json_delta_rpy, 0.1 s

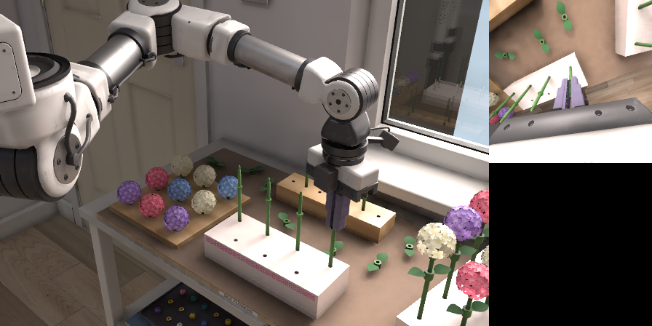R 661 -128 914, 0 1 -100, 0 -100 -1, 5. Base. Camera 120 -595 1408, 53 70 -48, 80 -60 0

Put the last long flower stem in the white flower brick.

{"arm": {"grip": 0.16}}
